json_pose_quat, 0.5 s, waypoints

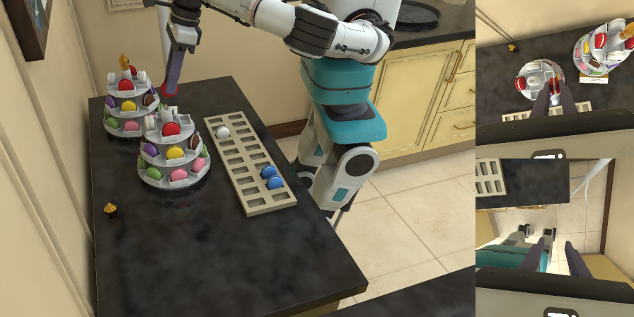R 240 -179 249, 0 0 -100, 0 -100 0, 50. L 558 240 225, 30 5 -95, 18 -98 0, 21. Base. Camera 472 1120 707, -7 -76 -64, -99 10 -1
{"right": {"position": [0.240, -0.179, 0.249], "rotation": [0.002, -1.000, 0.000, -0.001], "gripper": 0.050}, "left": {"position": [0.558, 0.240, 0.225], "rotation": [0.013, -0.984, -0.089, -0.153], "gripper": 0.021}, "base": [0.000, 0.000, 0.000]}

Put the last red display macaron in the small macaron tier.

{"left": {"position": [0.574, 0.258, 0.194], "rotation": [0.015, -0.983, -0.089, -0.158], "gripper": 0.015}}
